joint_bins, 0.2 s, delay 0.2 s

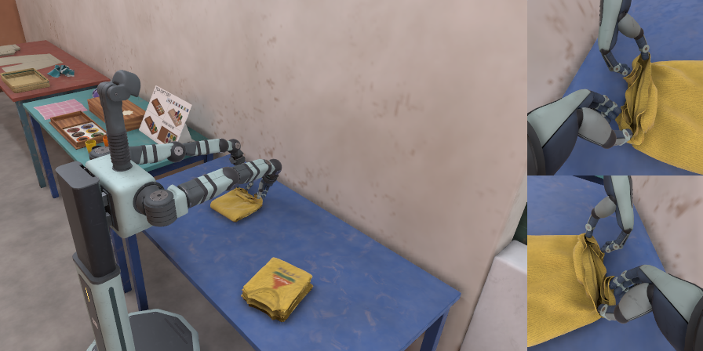R joints 93 -1 27 24 5 -64 -38, 639 -77 55, -43 3 -90, 69 65 -31, 30, tips 13 18 105, 18 61 105, 3 61 105, -10 61 102. L joints 88 -7 28 13 12 -66 -38, 640 41 52, -43 -5 -90, -73 61 32, 30, tips 13 -18 104, 18 -60 105, 3 -61 105, -11 -61 102. Torso joints 692. Base. Camera -481 -1304 1151, 59 63 -51, 74 -68 2

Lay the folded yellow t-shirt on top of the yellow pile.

130 127 128 124 128 123 129 95 128 128 128 128 128 128 128 128 128 128 128 128 132 129 123 131 116 127 140 96 128 128 128 128 128 128 128 128 128 128 128 128 128 128 128 128
